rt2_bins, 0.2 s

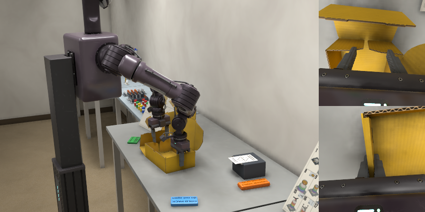R 400 -108 36, 0 0 -100, 0 100 0, 8. L 413 127 87, 5 -1 -100, 100 0 5, 65. Base. Camera -441 -1642 813, 42 87 -27, 90 -44 -4

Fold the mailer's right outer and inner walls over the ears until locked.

0 128 130 131 127 125 128 242 128 128 128 128 128 128 103 128 128 128
